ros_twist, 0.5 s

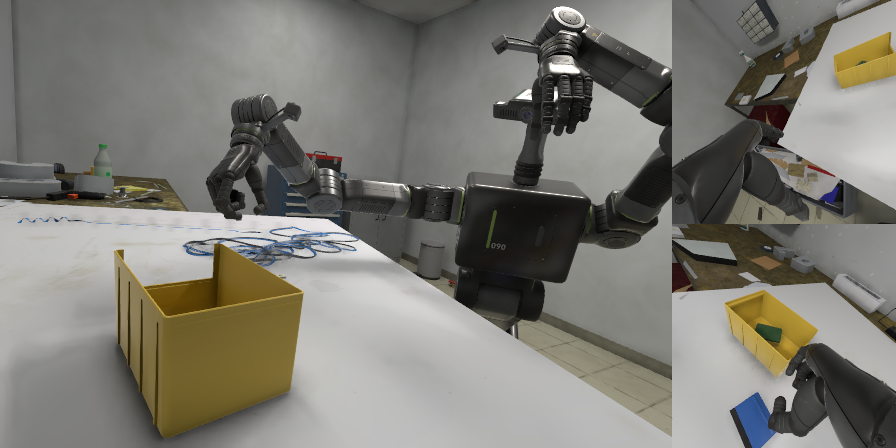R 605 -520 161, -3 34 -94, 97 -21 -11, 20, tips 17 22 106, 17 71 107, 6 44 74, -10 40 66, -21 39 60. L 434 -57 370, 0 0 -100, -100 0 0, 96, tips 15 12 123, 21 -106 124, 4 -106 125, -13 -107 122, -28 -104 102. Camera 1165 -204 278, -95 -27 -17, -29 95 11

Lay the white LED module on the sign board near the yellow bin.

right_twist: {linear: {x: -0.093, y: -0.024, z: -0.067}, angular: {x: -0.21, y: -0.06, z: 0.67}}
right_gripper: {position: 0.020}
right_thumb: {thumb_x: 0.000, thumb_y: 0.000, thumb_z: 0.000}
right_index: {index_x: 0.000, index_y: 0.000, index_z: 0.000}
right_middle: {middle_x: 0.000, middle_y: 0.000, middle_z: 0.000}
right_ring: {ring_x: 0.000, ring_y: 0.000, ring_z: 0.000}
right_little: {little_x: 0.000, little_y: 0.000, little_z: 0.000}
left_twist: {linear: {x: 0.000, y: 0.000, z: 0.000}, angular: {x: 0.00, y: 0.00, z: 0.00}}
left_gripper: {position: 0.096}
left_thumb: {thumb_x: 0.000, thumb_y: 0.000, thumb_z: 0.000}
left_index: {index_x: 0.000, index_y: 0.000, index_z: 0.000}
left_middle: {middle_x: 0.000, middle_y: 0.000, middle_z: 0.000}
left_ring: {ring_x: 0.000, ring_y: 0.000, ring_z: 0.000}
left_little: {little_x: 0.000, little_y: 0.000, little_z: 0.000}
